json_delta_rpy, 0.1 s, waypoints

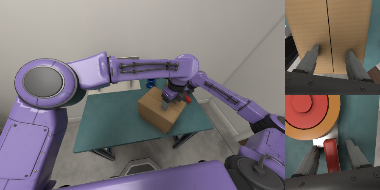R 570 -379 20, 34 7 -94, 21 -98 0, 60. L 371 -178 185, 0 0 -100, 49 -87 0, 60. Base. Head -8 50. Camera 125 -11 572, 64 -9 -77, -14 -99 0

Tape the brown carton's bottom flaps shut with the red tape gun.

{"right": {"position": {"x": 0.8, "y": -0.2, "z": -0.2}}, "left": {"position": {"x": -0.4, "y": 2.0, "z": -5.9}, "rotation": {"roll": 0.5, "pitch": 0.2, "yaw": -0.6}}, "base": {"forward": -0.1, "left": 0.0, "turn_left": 0.0}, "head": {"pan": 0.3, "tilt": -0.3}}
